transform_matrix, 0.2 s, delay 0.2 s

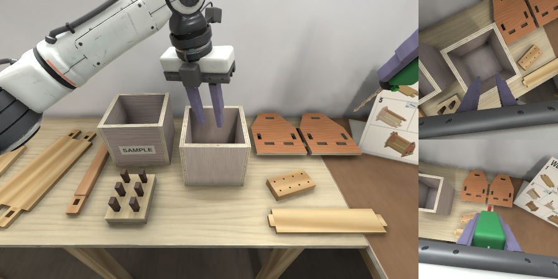R 482 -330 347, 39 1 -92, 0 -100 0, 42. L 533 -3 206, 10 -17 -98, -35 -93 13, 36. Base. Head 0 43. Camera 153 0 496, 73 0 -68, 0 -100 0
right matrix: 0.921 0.004 0.389 0.482 0.001 -1.000 0.006 -0.330 0.389 -0.005 -0.921 0.347; gripper: 0.042
left matrix: 0.933 -0.346 0.101 0.533 -0.326 -0.929 -0.174 -0.003 0.154 0.129 -0.980 0.206; gripper: 0.036
base: 0.000 0.000 0.000
head: 0.001 0.751

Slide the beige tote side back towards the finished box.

right matrix: 0.921 0.003 0.390 0.482 0.001 -1.000 0.005 -0.330 0.390 -0.005 -0.921 0.348; gripper: 0.032
left matrix: 0.672 -0.738 0.059 0.470 -0.675 -0.643 -0.363 -0.090 0.306 0.204 -0.930 0.208
head: 0.003 0.751
